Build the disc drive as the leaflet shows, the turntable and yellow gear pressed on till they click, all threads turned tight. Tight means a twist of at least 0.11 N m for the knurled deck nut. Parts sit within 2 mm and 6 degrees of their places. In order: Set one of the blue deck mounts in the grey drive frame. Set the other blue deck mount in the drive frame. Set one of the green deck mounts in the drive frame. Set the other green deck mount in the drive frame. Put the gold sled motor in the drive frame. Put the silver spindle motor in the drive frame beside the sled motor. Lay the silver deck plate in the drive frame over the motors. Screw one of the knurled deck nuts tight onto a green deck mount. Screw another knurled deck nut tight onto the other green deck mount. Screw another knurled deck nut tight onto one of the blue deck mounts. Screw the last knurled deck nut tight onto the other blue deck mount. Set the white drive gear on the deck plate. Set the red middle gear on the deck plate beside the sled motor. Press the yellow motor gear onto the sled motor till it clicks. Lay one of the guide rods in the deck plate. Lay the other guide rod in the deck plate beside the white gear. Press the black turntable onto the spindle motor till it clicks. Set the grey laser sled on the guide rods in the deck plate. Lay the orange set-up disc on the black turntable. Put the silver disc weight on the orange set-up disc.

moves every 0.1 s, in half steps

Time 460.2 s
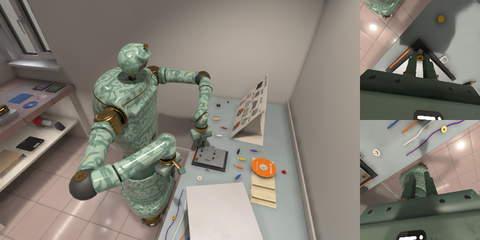C539 R484686371500600500441500419021e422632332 L523710439500600499598501517015e531637510

L501500504499612498500
L501502504501614497500
L501502504501614497500
L501502504501614497500
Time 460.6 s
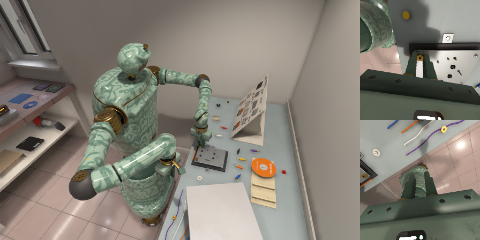C539 R484686371500600500441500419021e422632332 L522710439499600499579500439015e531643511

L501502504501614497500
L501502504499612498500
L501502504499612498500
L501502504499614498500
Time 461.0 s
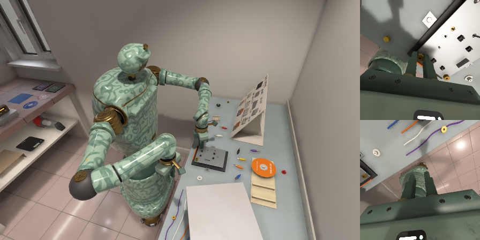C539 R484686371500600500441500419021e422632332 L522709439498600499508499400015e530649512

L501502504499614498500
L501502504501614497500
L501502504501614497500
L501502504500614500500e490534501
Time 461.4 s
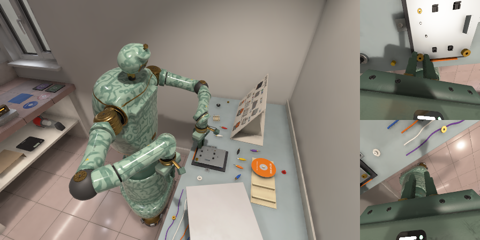C539 R484686371500600500441500419021e422632332 L522709439499600500431499427015e529654512

L501502504500612500500
L501502504502612499500
L501502504502614499500
L501504504500614500500
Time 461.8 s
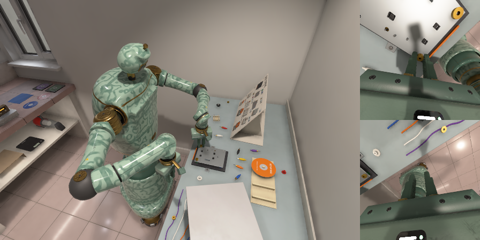C539 R484686371500600500441500419021e422632332 L522709439499600500400499502015e527660512

L501504504500606500500
L501504504499568498500
hold
L501504504502504499500
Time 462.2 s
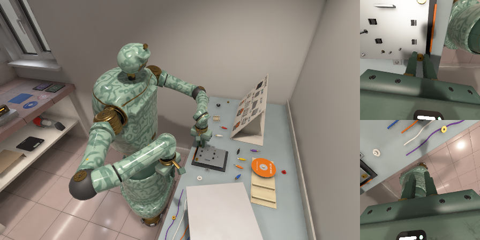C539 R484686371500600500441500419021e422632332 L523709439499600500414500551015e526663512

hold
hold
L500500500500500500500
hold
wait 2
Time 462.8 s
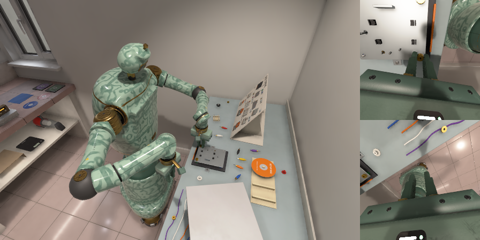C539 R484686371500600500441500419021e422632332 L523709439499600500414499551015e526663511

L501500504500450500510
L499502504500404500508
L501502504502386499500
L498500501500386500500
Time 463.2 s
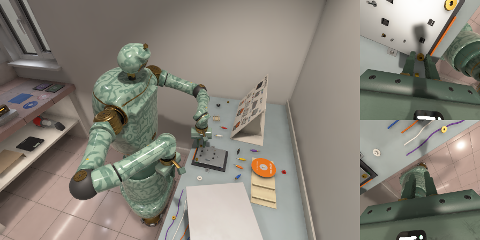C539 R484686371500600500441500419021e422632332 L523710440499600501400499499023e527659512

L498498501500386500500
L498498501500388500500
L500498500498388501500
L500498500498386501500
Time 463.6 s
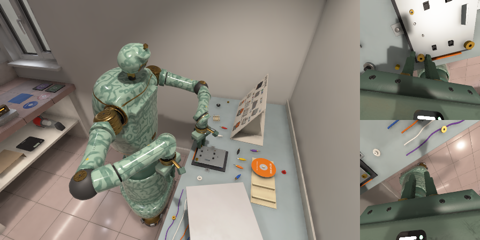C539 R484686371500600500441500419021e422632332 L523710440499600500433499426023e529654512

L500498500500386500500
L498498501501386502500
L498498501501386502500
L500500500500388500500
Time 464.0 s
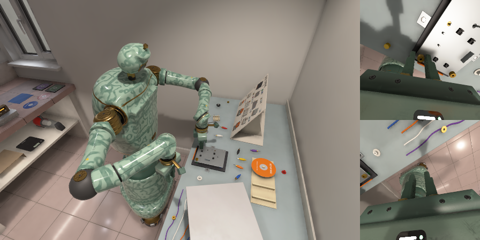C539 R484686371500600500441500419021e422632332 L523710440499600500511500401023e530648512

L500500500500388500500
L499498498500386500500
L500498500500386500500
L498498501500386500500
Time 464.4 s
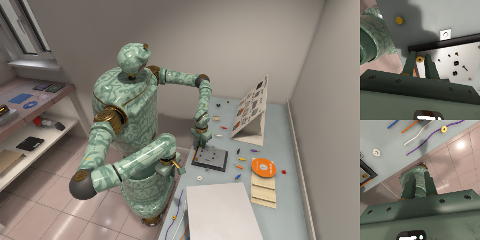C539 R484686371500600500441500419021e422632332 L523710440499600500581500441023e531642511

L498498501498388501500
L498498501498388501500
L498498501500386500500
L500498500501386502500
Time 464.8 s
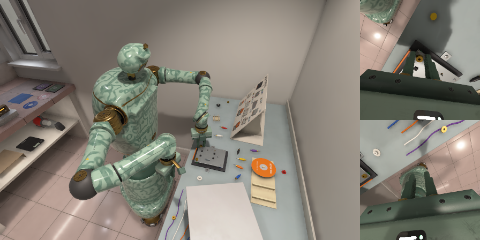C539 R484686371500600500441500419021e422632332 L523710440500600499598500520023e531635510

L500498500499386503500
L500500500498388501500
L498500501500388500500
L498498501501386502500
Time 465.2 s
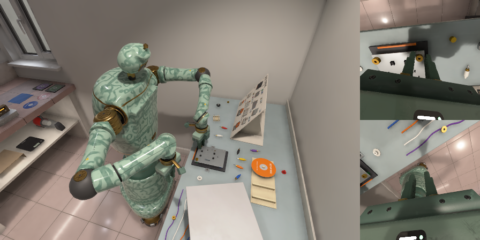C539 R484686371500600500441500419021e422632332 L523710440500600500551500586023e530629507

L500498500500386500500
L498498501500386500500
L498498501498388501500
L498498501498402501486
